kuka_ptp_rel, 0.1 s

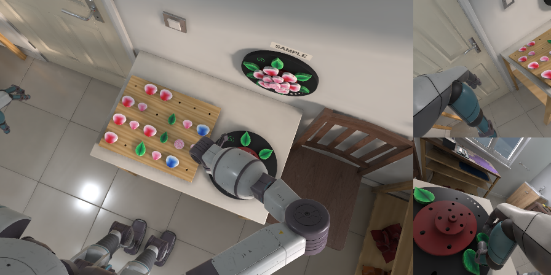R joints 88 45 -119 111 75 -94 -167, 456 -288 28, 2 1 -100, -52 -86 -2, 13, tips 24 34 133, 26 80 136, 9 56 79. L joints 49 114 -72 133 47 -26 53, 379 521 235, 1 0 -100, -100 0 -1, 119, tips 22 14 152, 30 -130 154, 6 -130 154. Torso joints 561. Base. Camera 288 -267 1412, 21 8 -97, 36 -93 0

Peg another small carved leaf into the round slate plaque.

R: GRIP(0.0)
